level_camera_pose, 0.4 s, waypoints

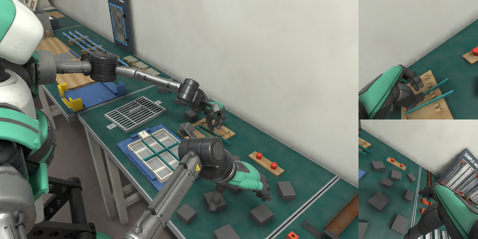R 120 527 426, 0 100 0, 91 0 41, 96, tips 15 -12 123, 21 106 124, 4 106 125, -13 107 122, -28 104 102. L 117 619 823, 5 100 4, -74 7 -67, 9, tips 15 -36 124, 24 -60 125, 6 -60 125, -10 -40 66, -21 -39 60. Base. Camera 670, -1 58 82, 100 2 0
R530632357500600500591500541096t500500500i500500500m500500500r500500500l500500500 L529655456505600504426507433009t500500500i500500500m500500500r500500500l500500500 B500500500

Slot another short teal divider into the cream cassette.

L530661456506600504426507433011t500502501m500500499l500499500
